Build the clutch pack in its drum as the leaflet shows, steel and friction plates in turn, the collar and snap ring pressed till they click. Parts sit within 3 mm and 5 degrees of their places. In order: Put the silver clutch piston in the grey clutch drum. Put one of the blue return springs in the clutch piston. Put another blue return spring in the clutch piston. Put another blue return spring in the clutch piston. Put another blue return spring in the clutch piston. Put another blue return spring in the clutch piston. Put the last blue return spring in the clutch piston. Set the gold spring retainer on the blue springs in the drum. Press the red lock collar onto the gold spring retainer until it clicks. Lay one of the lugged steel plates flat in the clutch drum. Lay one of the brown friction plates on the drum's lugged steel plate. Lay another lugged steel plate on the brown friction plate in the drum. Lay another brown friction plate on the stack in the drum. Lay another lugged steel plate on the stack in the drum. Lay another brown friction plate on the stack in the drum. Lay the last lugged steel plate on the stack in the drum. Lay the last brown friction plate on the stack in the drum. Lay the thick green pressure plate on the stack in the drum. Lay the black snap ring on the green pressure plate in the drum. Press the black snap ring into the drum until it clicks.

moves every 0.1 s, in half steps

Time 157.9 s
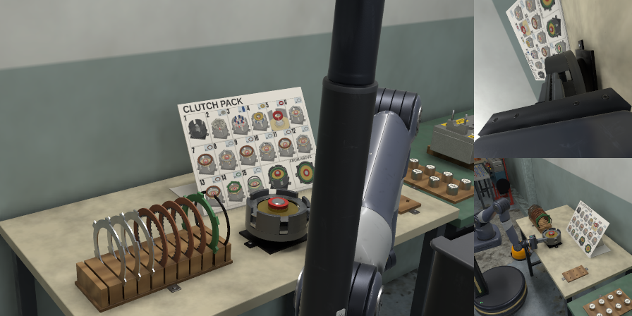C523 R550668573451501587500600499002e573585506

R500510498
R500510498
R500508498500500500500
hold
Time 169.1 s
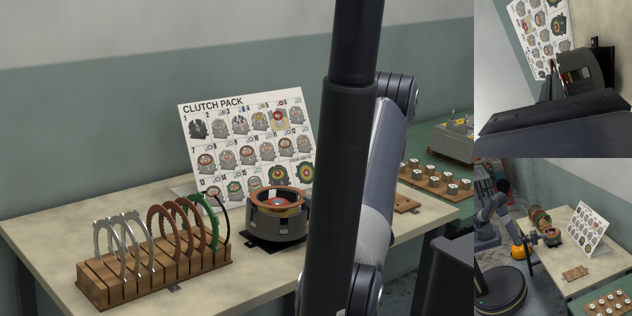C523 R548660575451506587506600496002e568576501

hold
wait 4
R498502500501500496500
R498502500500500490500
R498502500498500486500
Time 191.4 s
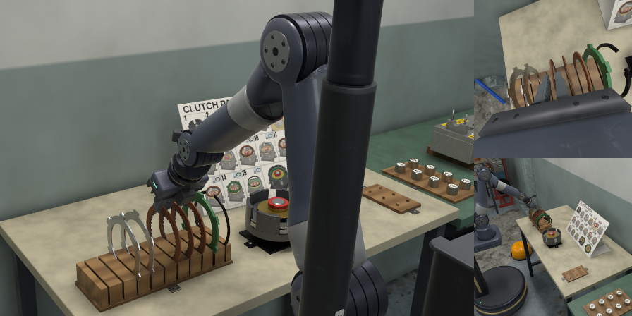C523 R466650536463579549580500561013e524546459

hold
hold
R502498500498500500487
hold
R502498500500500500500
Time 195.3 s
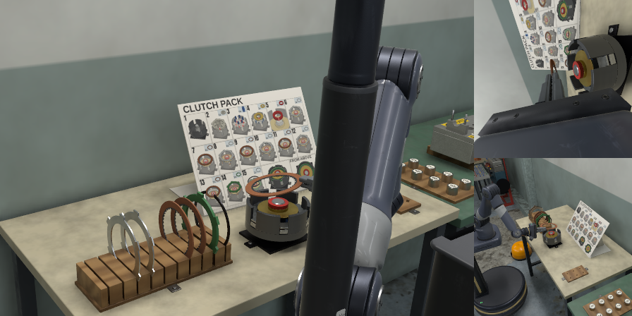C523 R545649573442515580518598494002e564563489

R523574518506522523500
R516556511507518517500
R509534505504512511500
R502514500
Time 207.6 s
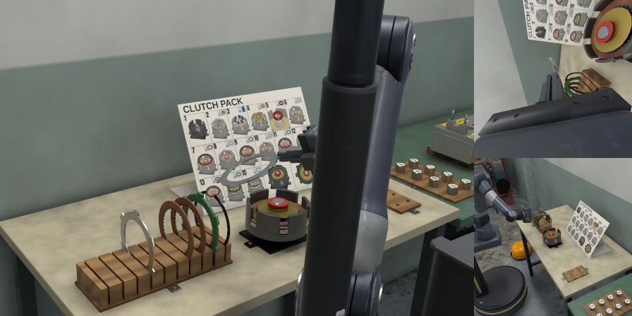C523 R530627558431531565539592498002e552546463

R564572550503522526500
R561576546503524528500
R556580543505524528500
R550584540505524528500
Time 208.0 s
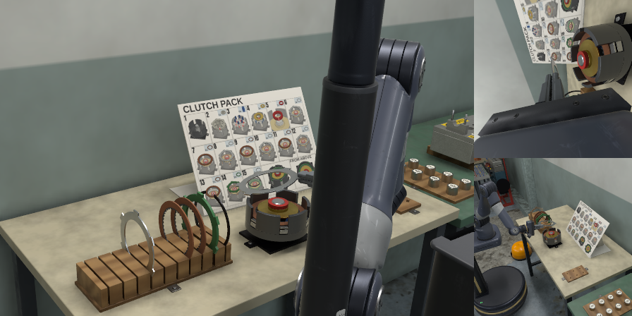C523 R544645568439516577519598495002e563559484

R540582534506524525500
R533576527508522525500
R521558517507518519500
R512538508504512513500
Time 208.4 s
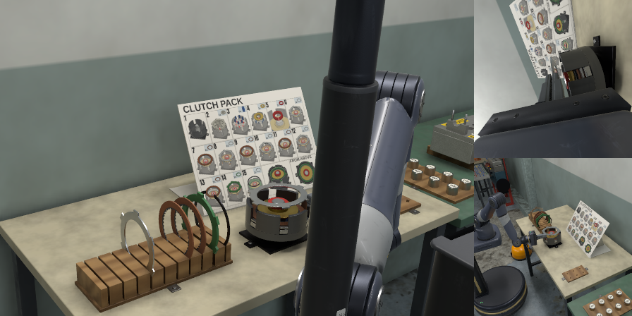C523 R550659573450503586503600498002e571576500

R502516502
R500504498
hold
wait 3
R498498498
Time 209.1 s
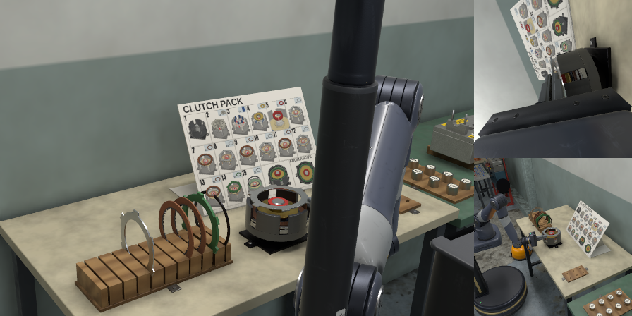C523 R550661573450502587501600499002e571578502

hold
R498498498
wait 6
R500498498503500504500
R503502495505500507500
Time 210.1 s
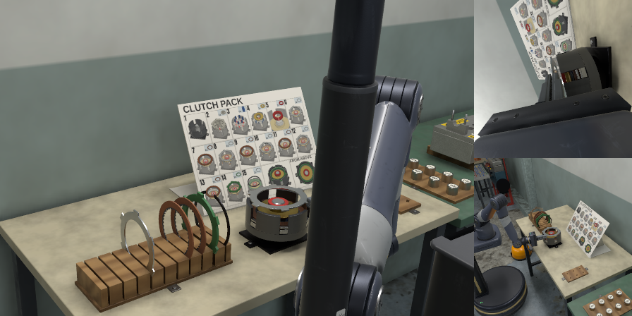C523 R550661573450501587501600499002e571579502

R503506495505500507500
R504508497
R500506498500500502500
R496504501
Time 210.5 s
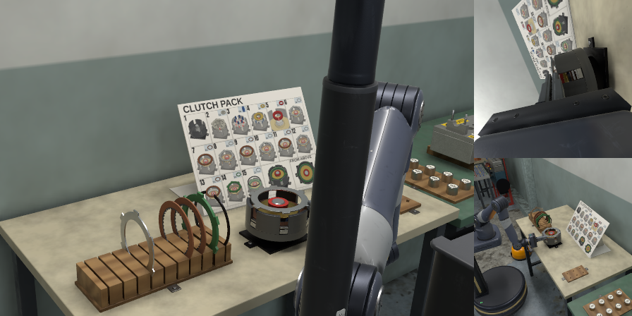C523 R551663573450498587498600501002e572582504

R496504501
R498508500500500500500
R500508498
R500508498500500498500
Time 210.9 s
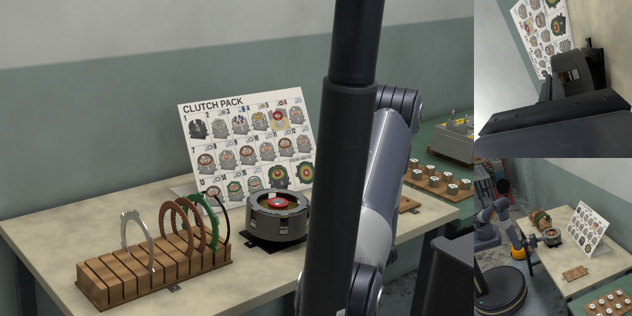C523 R550664573450499587498600500002e572583505

R500508498
R500510498500500498500
R500510498500500498500
R500508498500500498500
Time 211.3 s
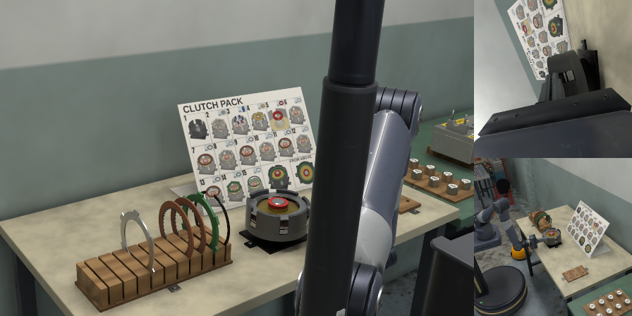C523 R550667573451501587500600500002e573584505

R500506498
R500502498500500500500
hold
hold
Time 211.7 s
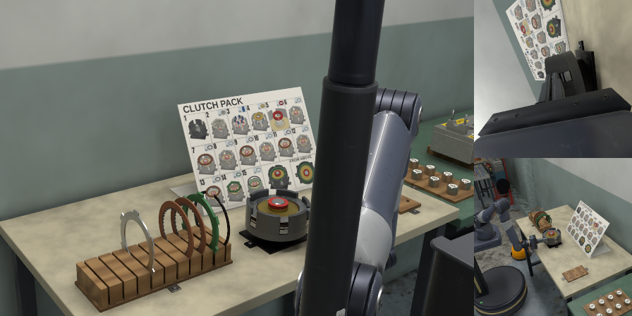C523 R550668573451501587501600499002e573585506

R500498498500500500510
R500498498500500500508
hold
hold
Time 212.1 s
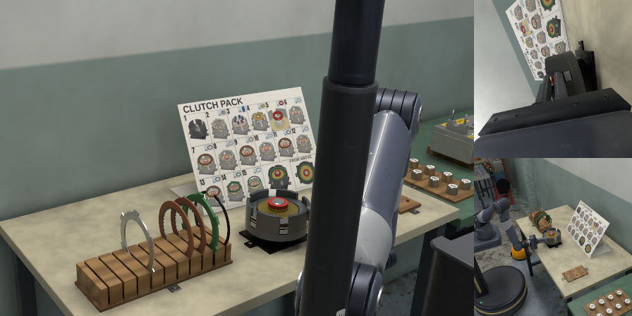C523 R550668573451502587501600499010e573584506

hold
hold
R511498494
R523494490
R526480485501498496500
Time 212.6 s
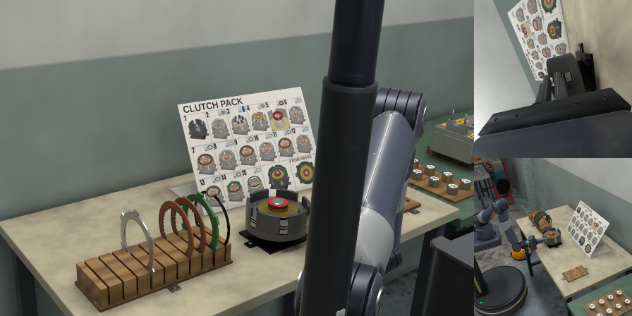C523 R553667572451502587502600499010e574584505

R518468485502494487500
R504460487502488477500
R490458488505484471500
R477456486504482467500
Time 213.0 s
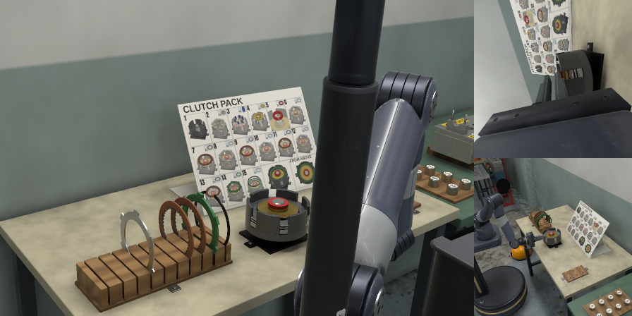C523 R553659569444509582519598503010e575575497

R467456485504482467500
R456456483504484467500
R448456481504484467500
R437454478504482467500
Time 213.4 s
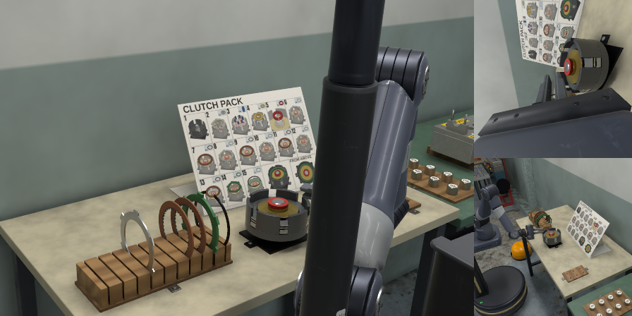C523 R543649565438522575542590509010e567563488

R431456478504482467500
R425460475504482467500
R418462472504482467500
R412468471504482467500
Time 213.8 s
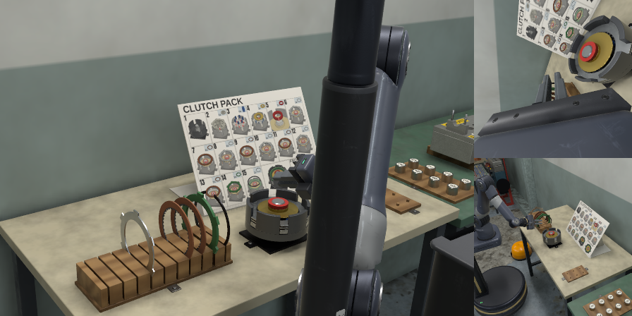C523 R526641560435535568562576519010e554552476

R407472469504482467500
R405474470504482467500
R403478468504482467500
R405486468504484467500
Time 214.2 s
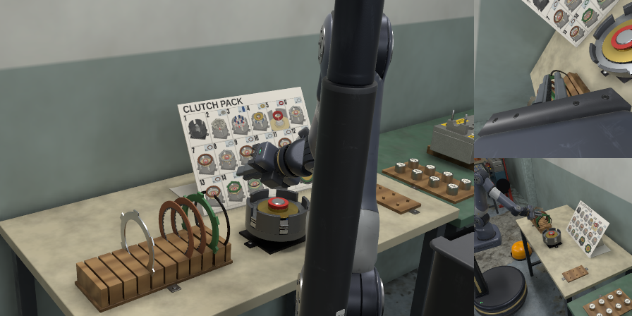C523 R505636553438550561576558530010e543545462

R407490468505484469500
R411494469505482469500
R416500470504482467500
R424506473502482467500
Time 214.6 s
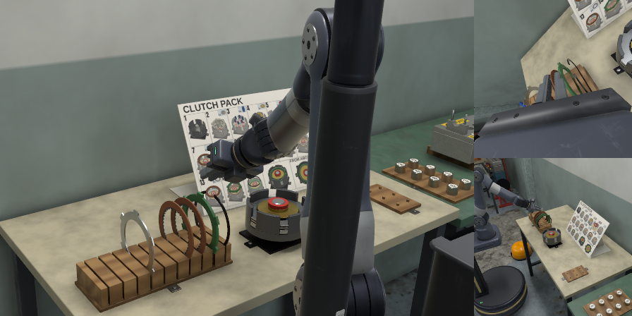C523 R486636546444563555583537542010e537543454

R431508476502482467500
R442514480504482467500
R452518482505482469500
R465520486505484469500
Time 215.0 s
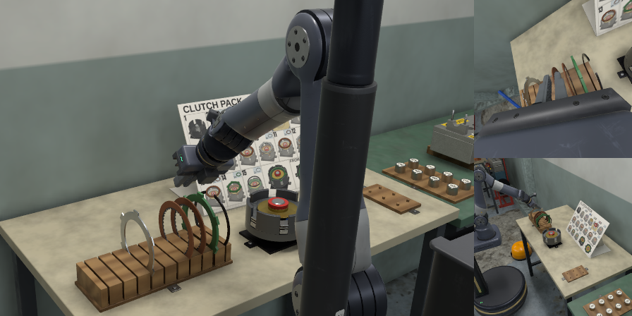C523 R474639542454573550583515554010e532544454

R478522490505484469500
R491518495502488477500
R500514498502492486500
R502506500501496492500
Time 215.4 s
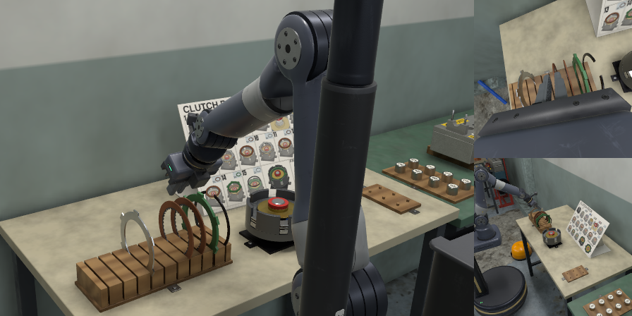C523 R472643541462579548580501561010e529545456

hold
hold
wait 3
R504500499
hold
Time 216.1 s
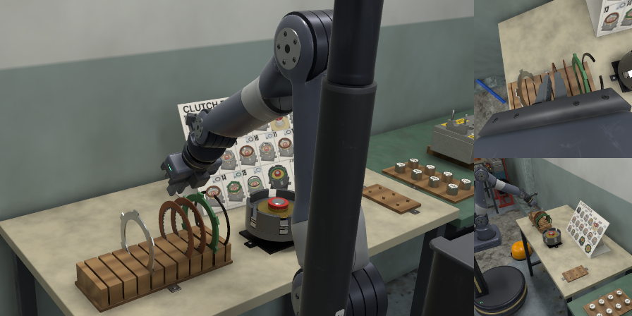C523 R472643541463579548579501561010e529545456

hold
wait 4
R500514498500500500503
R498526498
R498532500
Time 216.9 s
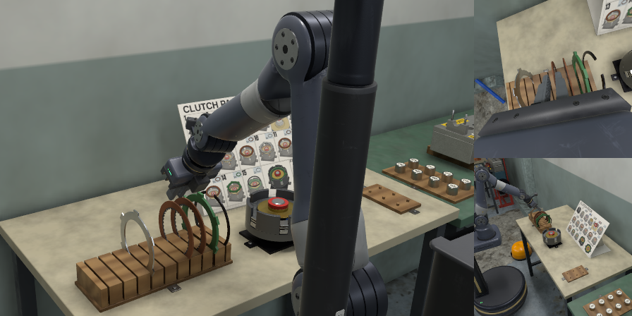C523 R472646541463579548579501561013e528545458

R500528500
R502518500
hold
hold
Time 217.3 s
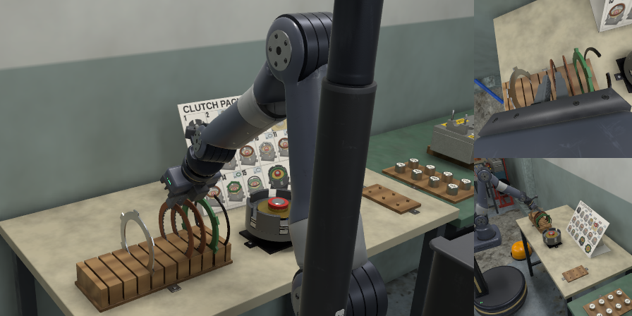C523 R472650541463579548579501561013e526546461

hold
R502498500500500500487
hold
hold
hold
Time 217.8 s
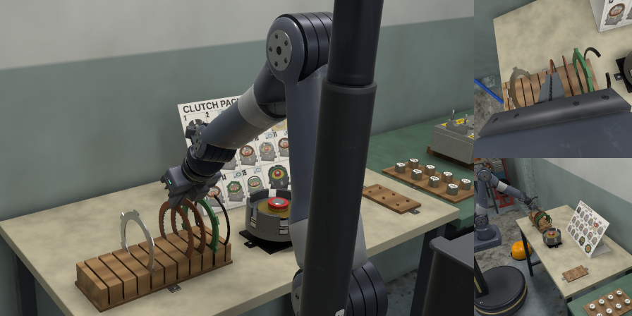C523 R472650541463579548579501561002e526546460

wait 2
R502484500
R504464497
R513436494495500507500
R523416492490500514500
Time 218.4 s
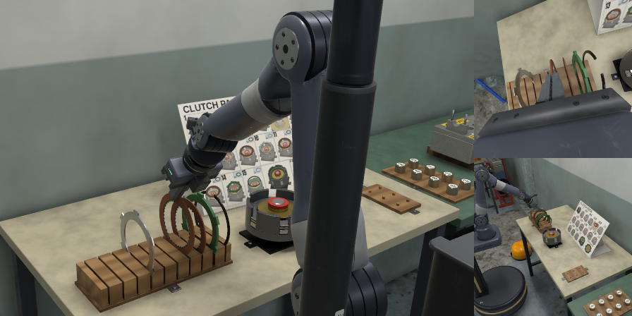C523 R473643541461579547580503561002e529544456

R535410494483502521500
R542414495480502526500
R549418500479502530500
R553426503479504528500
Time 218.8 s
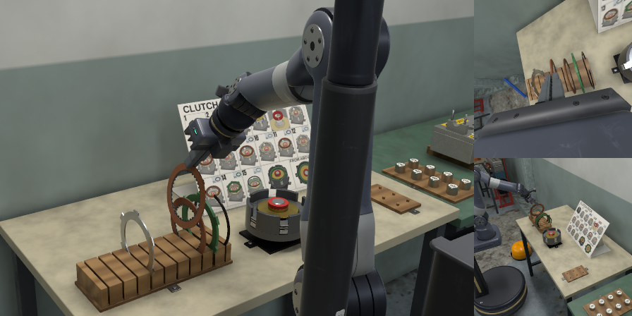C523 R481625540447577537578526558002e538542447

R558434508480510528500
R559446510484518525500
R557460512486522525500
R560468516486524525500
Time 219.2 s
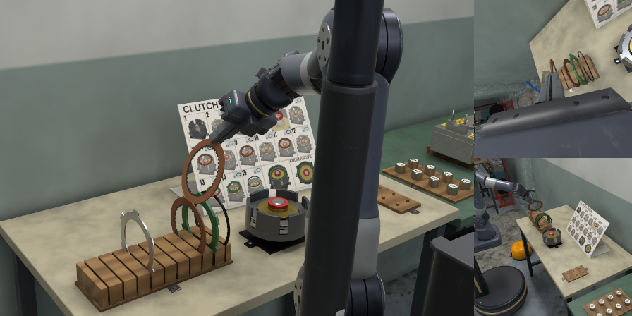C523 R493612542437570534576548544002e541541444

R562478520486526525500
R561486522488524524500
R563496525490524524500
R564504527492524524500
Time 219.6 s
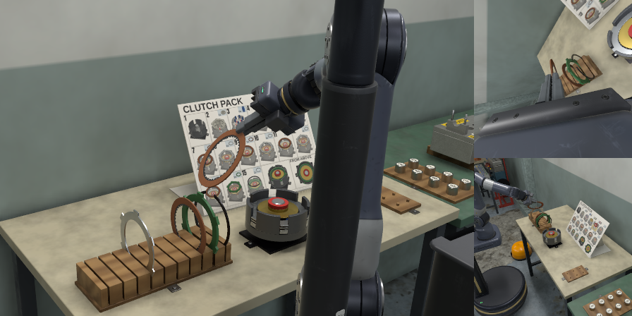C523 R507609546431561540572565526002e543541445

R564514531492526526500
R565522533492526526500
R563532536494524525500
R561540538497524527500
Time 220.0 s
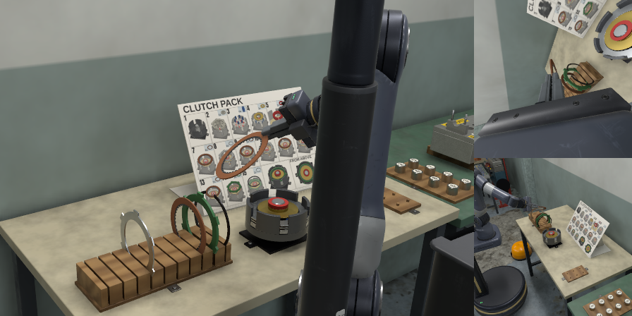C523 R521613554429549550561578509002e546543453

R560550540499526527500
R558556541499526527500
R554562539499524527500
R554570539501524526500
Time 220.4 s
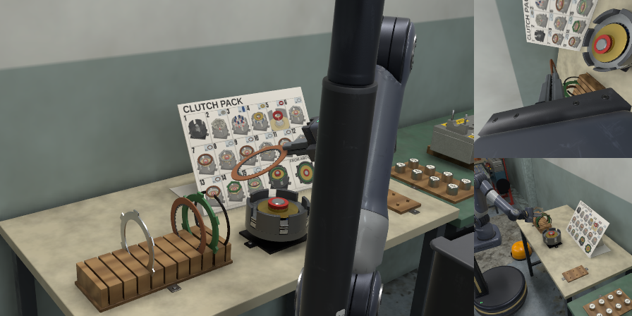C523 R533626563431536563544590498002e554548467

R547574536503524526500
R543578535503526526500
R538580532504526526500
R533582527506524525500
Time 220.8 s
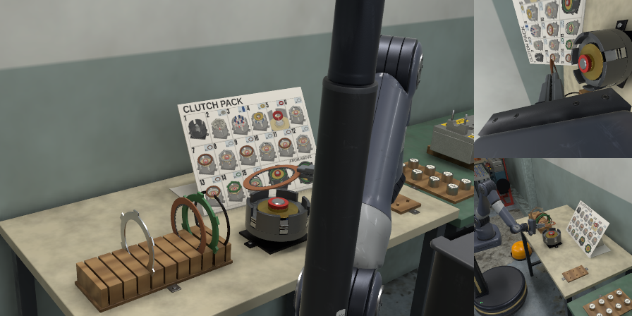C523 R543642571438521576525597494002e563559484

R526582522506524525500
R521574517506522523500
R514554510505516517500
R507532505504510511500
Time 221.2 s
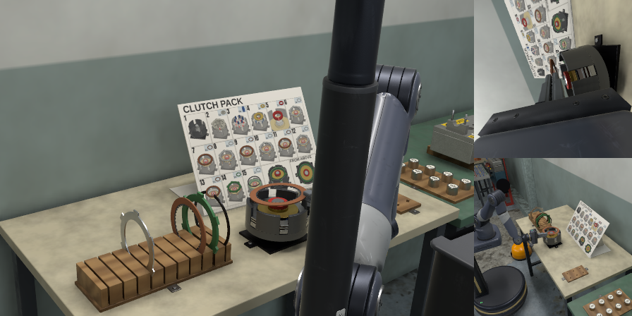C523 R548658575448508585508600496002e568574499

R502514500503506506500
R500504498
hold
hold
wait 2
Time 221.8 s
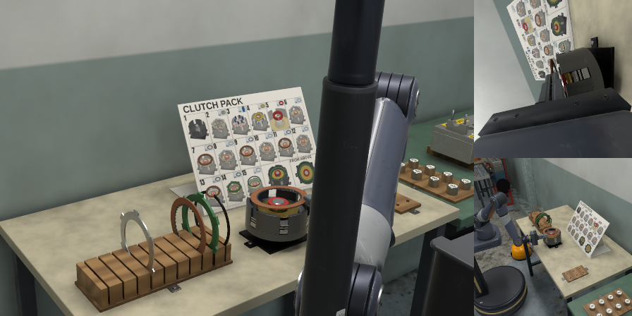C523 R548660575451506587506600497002e569576501

R498498498
R498496498
hold
R500498500
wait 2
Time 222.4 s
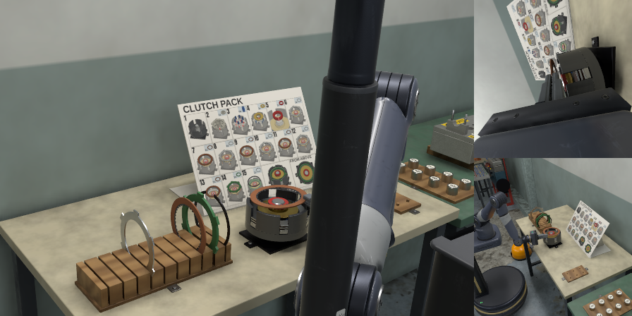C523 R548660575451506587506600497002e568576501

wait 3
R498502498500500498500
R498504498501500492500
R498502500498500488500
R498502500496500487500
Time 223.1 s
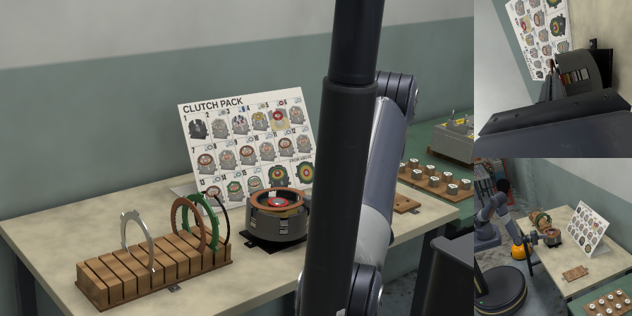C523 R548661575451509587511599496002e568575500

R496502501494500487500
R494502501494500487500
R494502501496498490500
hold
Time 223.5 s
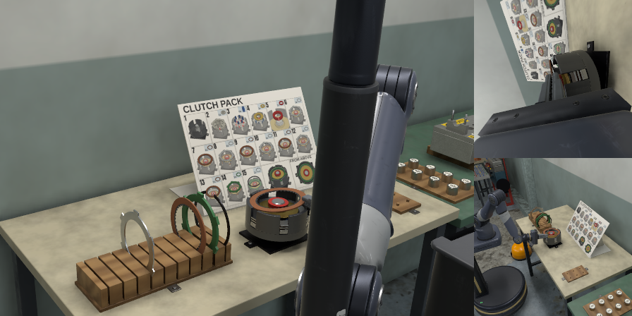C523 R547661575452516586519598493002e566572499

R498498502500500498500
R498498500
R498500500500502500510
R498500500500500500508
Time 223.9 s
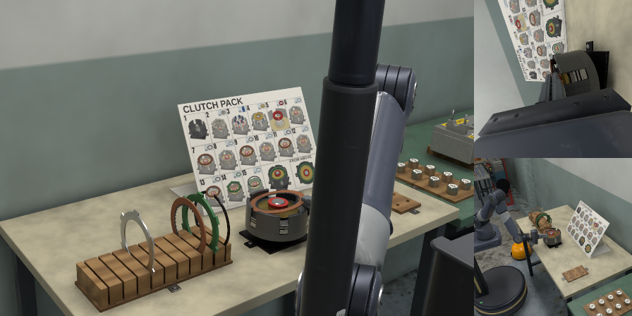C523 R547661575452517586520598492006e566572498

R498498500500500500500
hold
hold
hold
R500500498497500494500
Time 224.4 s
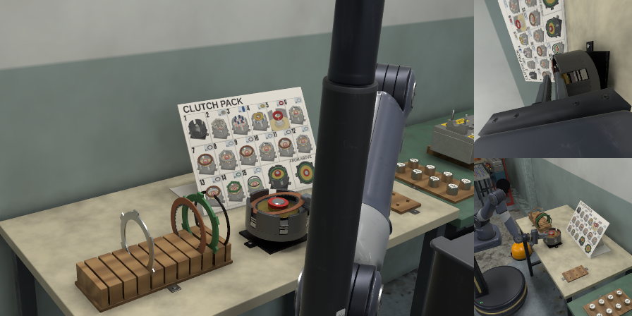C523 R547661575452517586520598492010e566572498

R500498498496500489500
R502498498493500481500
R504498497489500473500
R504498497486500468500
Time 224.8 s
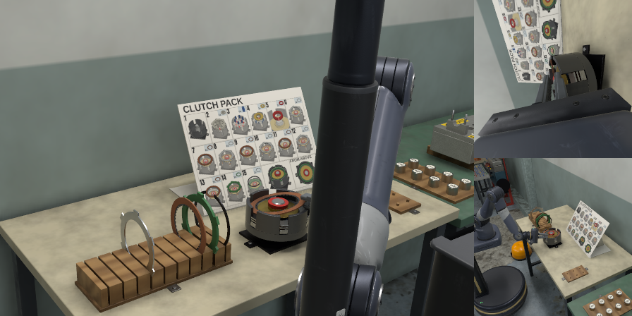C523 R547661575455528585534593487010e563567494

R506496497486500466500
R507496495486500466500
R511496494486498466500
R515490491493490469500
